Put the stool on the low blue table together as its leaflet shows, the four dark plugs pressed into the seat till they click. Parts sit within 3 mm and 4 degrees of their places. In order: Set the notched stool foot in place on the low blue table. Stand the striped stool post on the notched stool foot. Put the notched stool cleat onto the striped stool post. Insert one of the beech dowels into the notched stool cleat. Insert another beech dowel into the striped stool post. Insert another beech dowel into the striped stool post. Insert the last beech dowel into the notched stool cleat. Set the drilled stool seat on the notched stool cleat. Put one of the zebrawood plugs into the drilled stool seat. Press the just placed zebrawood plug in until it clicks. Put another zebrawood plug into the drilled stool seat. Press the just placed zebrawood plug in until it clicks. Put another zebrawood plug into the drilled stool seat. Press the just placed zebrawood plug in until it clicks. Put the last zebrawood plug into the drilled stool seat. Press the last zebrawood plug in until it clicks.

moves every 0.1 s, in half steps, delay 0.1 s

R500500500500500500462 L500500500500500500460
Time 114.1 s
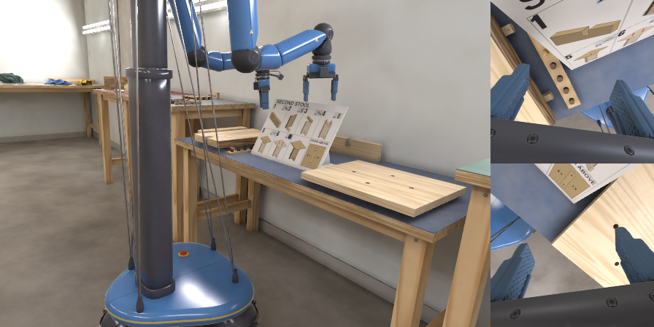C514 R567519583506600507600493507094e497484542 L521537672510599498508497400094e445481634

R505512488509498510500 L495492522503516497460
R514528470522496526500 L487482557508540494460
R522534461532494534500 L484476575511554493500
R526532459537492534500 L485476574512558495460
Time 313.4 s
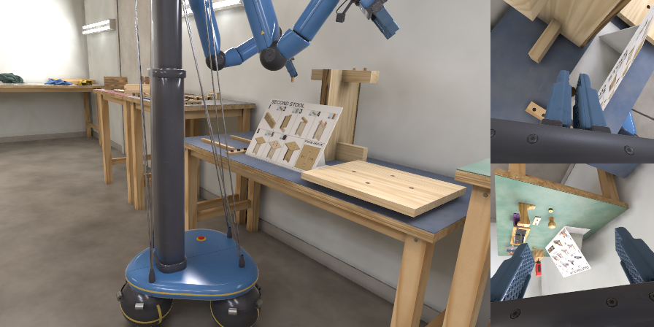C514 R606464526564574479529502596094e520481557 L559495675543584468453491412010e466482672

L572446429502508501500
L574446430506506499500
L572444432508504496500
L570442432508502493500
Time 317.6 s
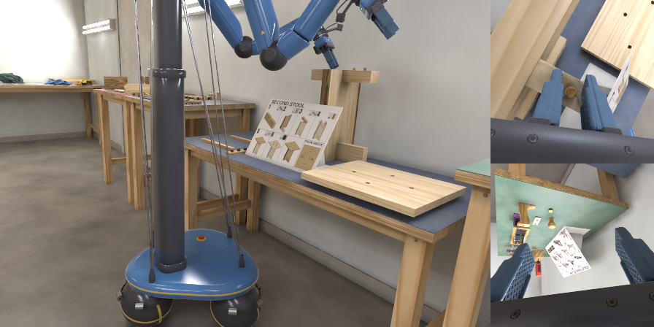C514 R606464526564574479529502596094e520481557 L593487644544585471448498415024e494469662

L487460508
L467446525498498499500
L441454551496496499500
L422472569494494498500
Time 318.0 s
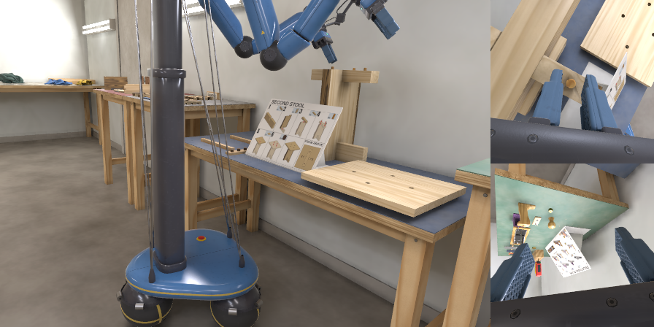C514 R606464526564574479529502596094e520481557 L588479648545585471448498414024e492470665

L413488578495494496500
L415504582495492496500
L420518582497490498500
L424532583500486497500
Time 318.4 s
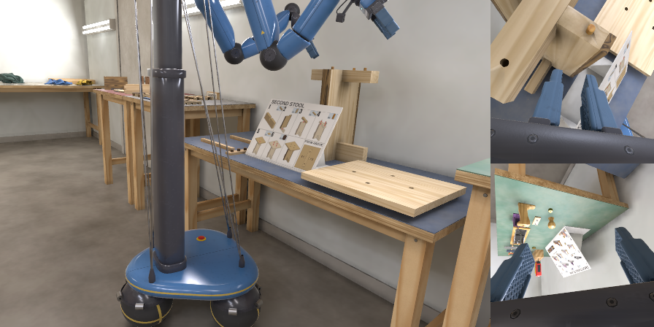C514 R606464526564574479529502596094e520481557 L570477666549582471454496411024e477478671

L430544582500484497500
L434556580500482497500
L437564575500480497500
L441574571500478497500
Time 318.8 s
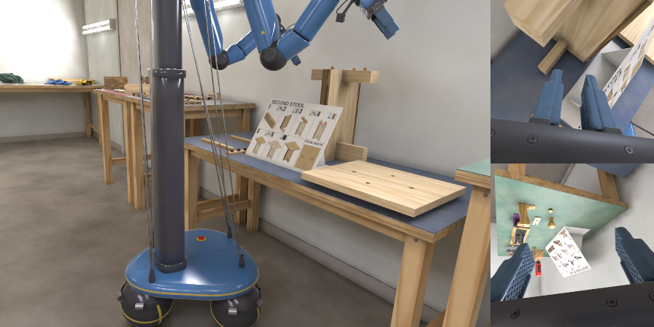C514 R606464526564574479529502596094e520481557 L554488684555580477465496406024e458484671

L446584567501478498500
L449592559503478500500
L450596548503478500500
L451602536502480501500
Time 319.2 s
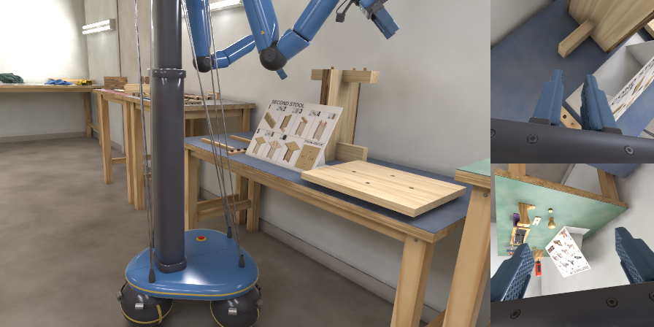C514 R606464526564574479529502596094e520481557 L542507698559580486481497402024e442486664

L452606525503482502500
L451606513505484504500
L449608502504484505500
L451608489504488505500
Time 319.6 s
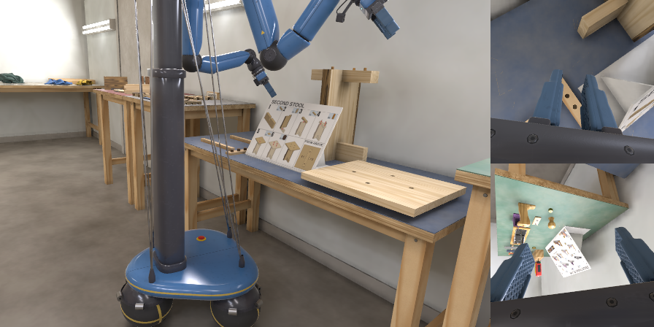C514 R606464526564574479529502596094e520481557 L531530702558581496494499400024e432486656

L453606476504492505500
L456602462501494506500
L458598449501498506500
L463592443501502506500
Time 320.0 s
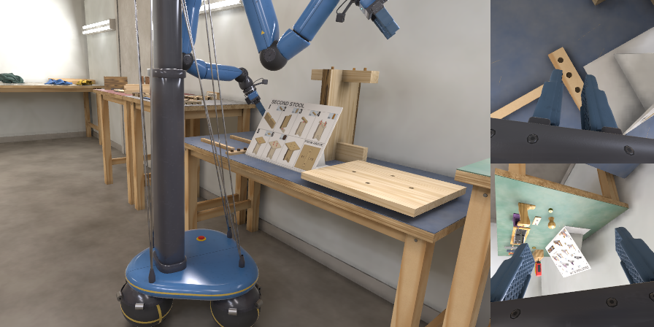C514 R606464526564574479529502596094e520481557 L521554696555583500500500400024e424484652

L469586440498504506500
L485576452
L504566478
L511552495
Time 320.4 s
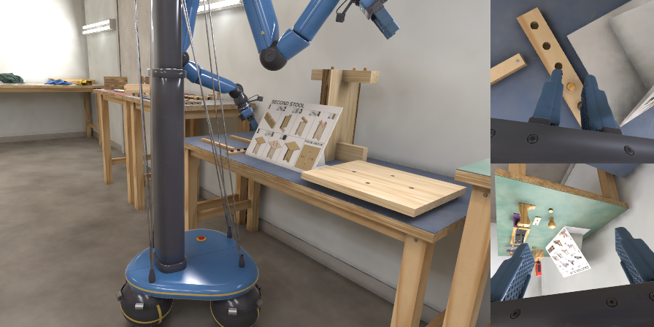C514 R606464526564574479529502596094e520481557 L516572684552585498498499400024e424485655

L507538500
L503524500
hold
hold
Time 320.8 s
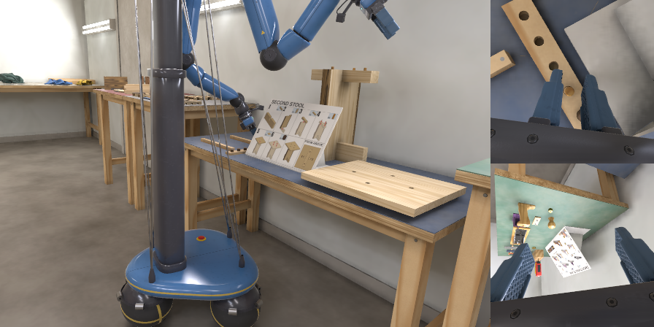C514 R606464526564574479529502596094e520481557 L518580684552585498498499400024e427485656

hold
hold
L500508500500502500500
L498516499
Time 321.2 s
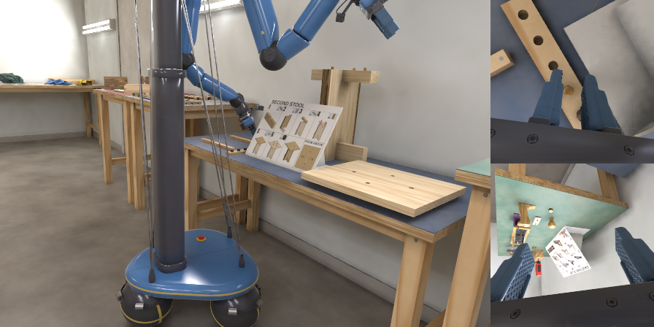C514 R606464526564574479529502596094e520481557 L518580684552585498498499400024e427485657

L497518500
L497518500501500498476
hold
L500502500
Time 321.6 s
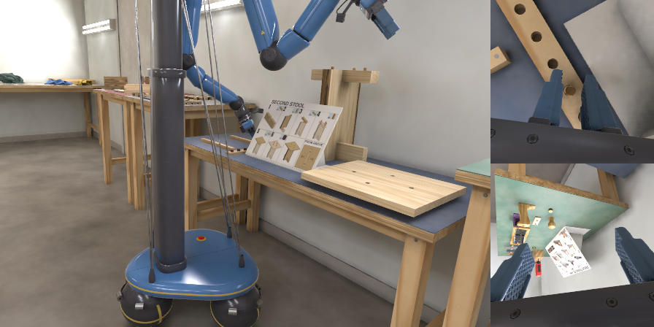C514 R606464526564574479529502596094e520481557 L517584684553585498497499400024e429486657

hold
hold
hold
L500496500
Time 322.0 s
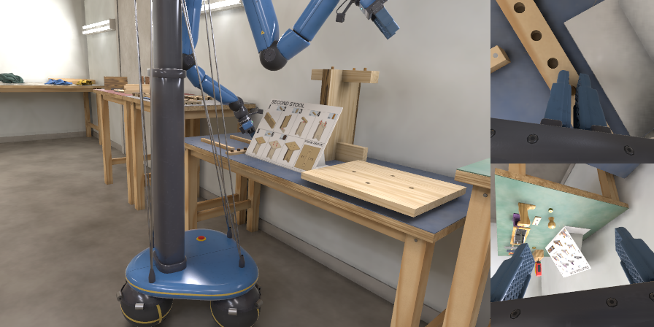C514 R606464526564574479529502596094e520481557 L517584684553585498497500400010e429486657

L500480500
L498462499
L493448500
L491438506
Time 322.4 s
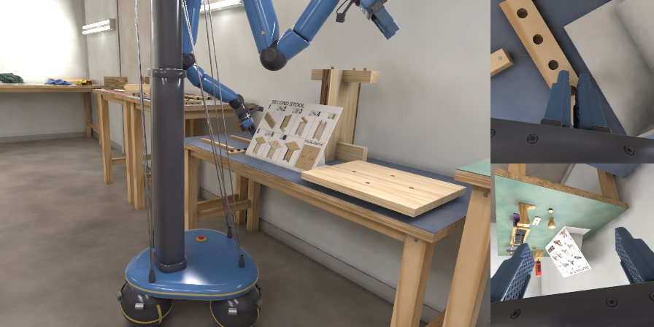C514 R606464526564574479529502596094e520481557 L517578684553585498497500400010e424485655

L502428524493490500500
L519422541487482501500
L542416548484484498500
L560410544481490496500
